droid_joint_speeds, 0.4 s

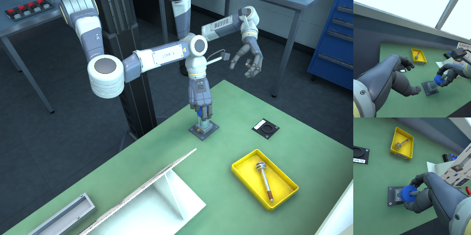R joints 13 74 -96 91 48 -95 112, 470 -25 112, -14 9 -99, 83 -53 -17, 47, tips 15 16 124, 23 78 125, 5 76 125, -10 43 56, -22 42 51. L joints 9 14 21 103 56 -93 5, 472 171 187, 0 -82 -57, -100 1 0, 58, tips 15 -10 124, 24 -83 125, 7 -83 125, -10 -40 66, -21 -39 60. Torso joints 621. Base. Camera 901 -481 751, -54 41 -73, 66 75 -7

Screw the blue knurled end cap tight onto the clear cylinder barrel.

[0.11, 0.04, -0.08, 0.09, -0.03, 0.27, -0.45, 0.45, -0.010, -0.080, 0.017, 0.003, 0.049, 0.007, -0.001, 0.037, 0.008, 0.000, 0.000, 0.000, 0.000, 0.000, 0.000, 0.00, 0.00, 0.00, 0.00, 0.00, 0.01, -0.01, 0.40, 0.000, 0.000, 0.000, 0.000, 0.000, 0.000, 0.000, 0.000, 0.000, 0.000, 0.000, 0.000, 0.000, 0.000, 0.000, 0.002, 0.000, 0.000, 0.000]
